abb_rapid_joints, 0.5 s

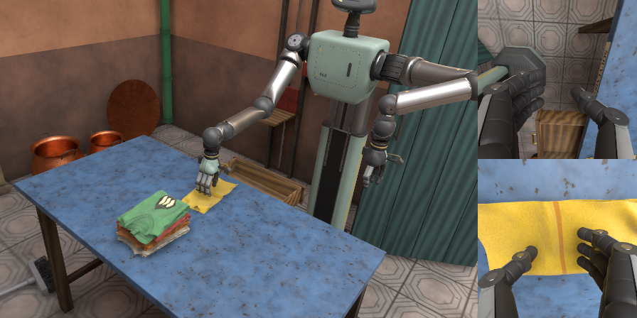R joints 42 -1 -2 50 -5 -91 -4, 693 -210 833, 2 -1 -100, 98 18 2, 55, tips 0 -37 145, 23 35 146, 0 35 147, -23 35 146. L joints 113 66 -128 130 -72 -3 -31, 380 329 963, -1 1 -100, 100 -2 -1, 36, tips 0 28 145, 23 -26 146, 0 -26 147, -23 -26 146. Torso joints 805. Base. Camera 1685 686 1716, -70 -53 -48, -63 77 6
T_ROB_R: MoveAbsJ [42.3,-1.1,-1.8,50.1,-4.6,-91.2,-3.7], vmax, fine, tool0;
T_ROB_R: g_MoveTo 54.7;
T_ROB_R: Set_thumb [0.0,-37.1,144.7];
T_ROB_R: Set_index [23.0,35.2,146.4];
T_ROB_R: Set_middle [0.0,35.3,146.7];
T_ROB_R: Set_ring [-23.0,35.4,146.4];
T_ROB_L: MoveAbsJ [113.2,66.4,-128.1,129.8,-72.0,-3.3,-31.2], vmax, fine, tool0;
T_ROB_L: g_MoveTo 36.3;
T_ROB_L: Set_thumb [0.0,28.0,145.2];
T_ROB_L: Set_index [23.0,-25.9,146.5];
T_ROB_L: Set_middle [0.0,-26.0,146.7];
T_ROB_L: Set_ring [-23.0,-25.7,146.4];
Set_torso [805.4];
Set_base [0.0,0.0,0.0];

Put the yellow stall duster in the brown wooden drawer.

T_ROB_R: MoveAbsJ [43.4,-1.1,-1.9,47.9,-4.5,-90.2,-3.7], vmax, fine, tool0;
T_ROB_R: g_MoveTo 55.8;
T_ROB_R: Set_thumb [0.0,-37.8,144.7];
T_ROB_R: Set_index [23.0,35.7,146.4];
T_ROB_R: Set_middle [0.0,35.5,146.8];
T_ROB_R: Set_ring [-23.0,35.7,146.4];
T_ROB_L: g_MoveTo 36.1;
T_ROB_L: Set_thumb [0.0,28.3,145.4];
T_ROB_L: Set_index [23.0,-26.1,146.8];
T_ROB_L: Set_middle [0.0,-26.1,146.6];
T_ROB_L: Set_ring [-23.0,-25.8,146.4];
